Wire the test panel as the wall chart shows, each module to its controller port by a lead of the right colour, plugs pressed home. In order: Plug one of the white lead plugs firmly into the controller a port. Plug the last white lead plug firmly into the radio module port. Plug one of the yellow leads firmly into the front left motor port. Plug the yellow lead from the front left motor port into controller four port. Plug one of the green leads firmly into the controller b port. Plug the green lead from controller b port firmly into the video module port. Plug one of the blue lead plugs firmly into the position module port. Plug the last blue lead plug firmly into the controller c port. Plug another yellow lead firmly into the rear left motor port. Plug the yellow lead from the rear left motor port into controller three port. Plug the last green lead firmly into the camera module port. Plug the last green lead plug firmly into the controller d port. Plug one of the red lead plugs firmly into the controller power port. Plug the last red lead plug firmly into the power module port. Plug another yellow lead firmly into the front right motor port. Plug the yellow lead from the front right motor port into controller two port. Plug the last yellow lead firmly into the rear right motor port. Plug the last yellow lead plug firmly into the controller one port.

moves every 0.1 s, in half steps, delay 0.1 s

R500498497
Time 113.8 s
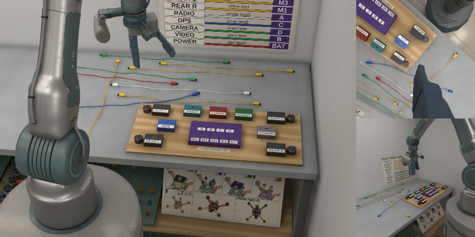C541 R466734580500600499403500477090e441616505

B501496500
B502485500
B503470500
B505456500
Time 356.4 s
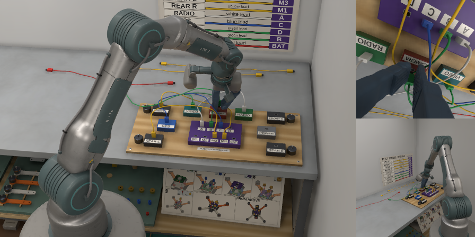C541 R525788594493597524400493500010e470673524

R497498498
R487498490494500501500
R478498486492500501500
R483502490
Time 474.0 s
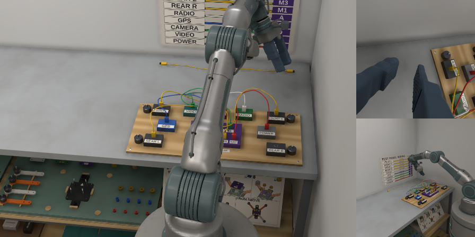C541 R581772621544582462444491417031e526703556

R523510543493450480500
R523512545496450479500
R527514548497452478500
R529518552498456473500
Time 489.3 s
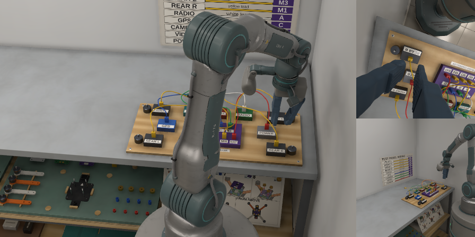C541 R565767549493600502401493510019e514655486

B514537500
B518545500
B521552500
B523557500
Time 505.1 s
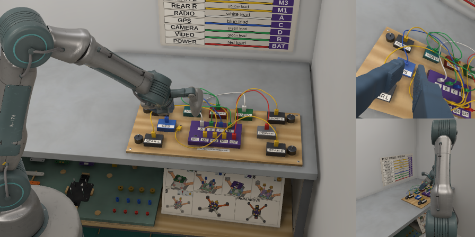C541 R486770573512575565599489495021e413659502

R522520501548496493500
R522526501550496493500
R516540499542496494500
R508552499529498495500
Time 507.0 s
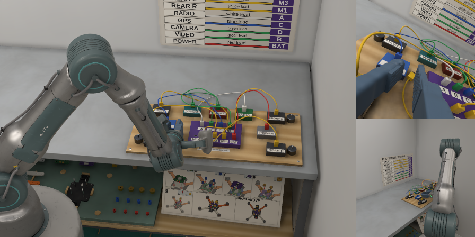C541 R492787574512536593599486493021e445678504

R500512497501492516500
R500510497502492514500
R497510498501494508500
R497512498
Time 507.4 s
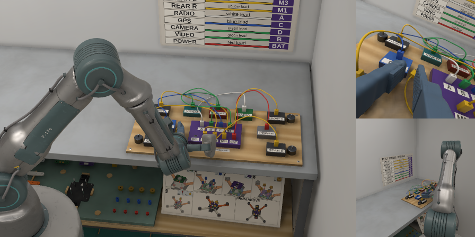C541 R492789573503535593600495498018e449681504

R498512499
R500508500
hold
R498498499
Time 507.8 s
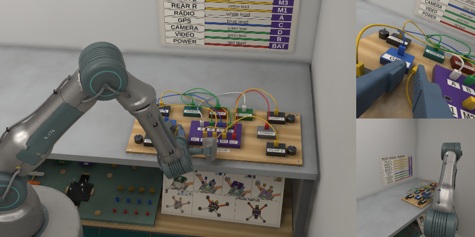C541 R492792573502535594600497499018e451684504

R498498499500500500482
hold
hold
hold
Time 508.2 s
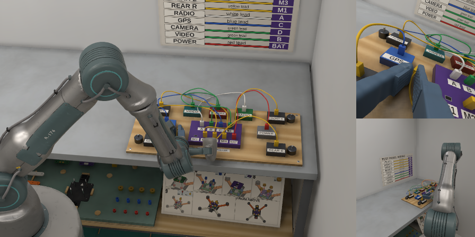C541 R492792573502535593600497499001e451684504

hold
hold
R499496494
R498496489498498499500
R499498482500496497500
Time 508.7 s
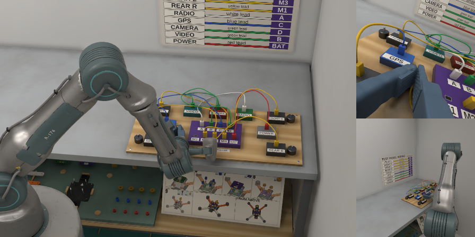C541 R492792573502535593600497499000e451684504

R500498480501494498500
R501498478501494498500
R500498477498494499500
R498498479498494499500
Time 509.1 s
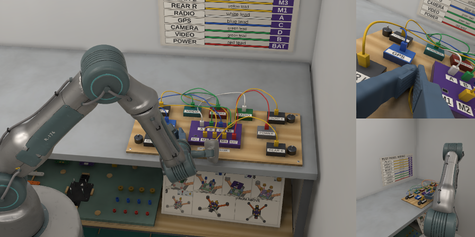C541 R493792569499535594600495503000e452684501

R498496486501496498517
R499498492
R498498496500498500500
hold
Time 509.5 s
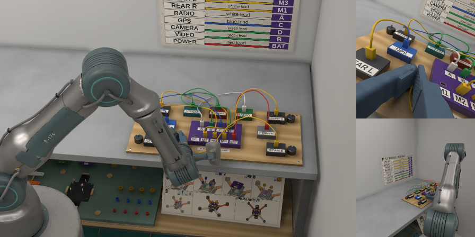C541 R493792566496535593600495506003e453684499

R500496500500500500500
hold
R500496500500502500505
R504494501498506499500
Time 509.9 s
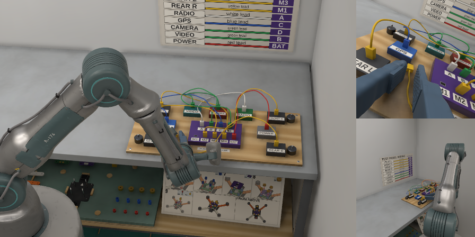C541 R493792566496536593600495506017e453684499

R509492502498510496500
R507494500498508496500
hold
hold
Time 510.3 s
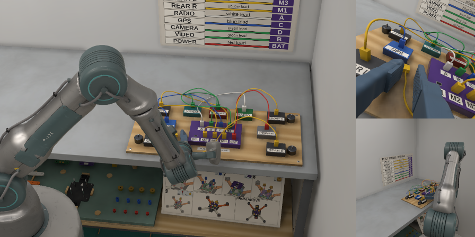C541 R494791566501537593600493501022e451683499

hold
R494498508486488495500
R487498518477478490500
R487498520480484493500
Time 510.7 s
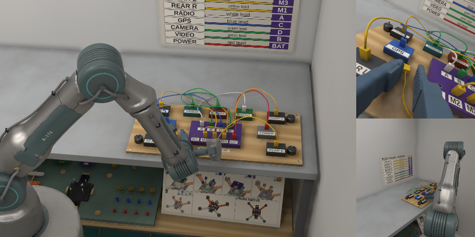C541 R494791567497543590599491507022e450682500

R491500516492494497500
R492502514
R493502512502500501497
R494500511
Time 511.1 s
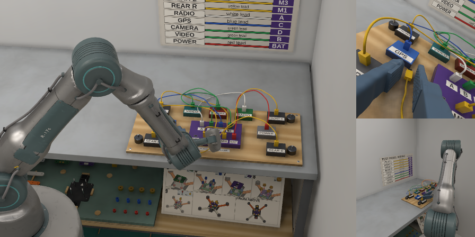C541 R492792571494548588599489513022e447680503

R494500508500500500500
hold
R497498500500500500481
hold
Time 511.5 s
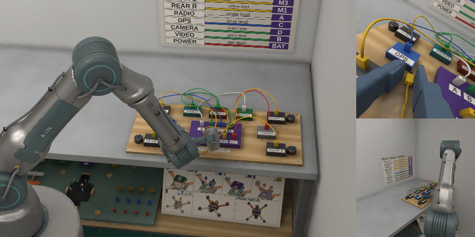C541 R491792573493548588599490513015e447680505

hold
hold
hold
hold
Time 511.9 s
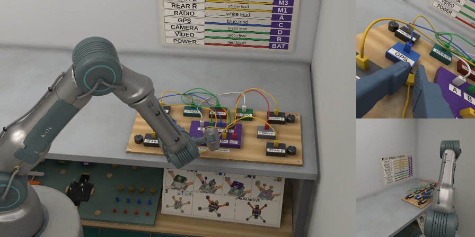C541 R491793573493548588599490513011e447680505

R501478498496500499500
R505462496490502500500
R512458494474504498500
R522466491460506497500
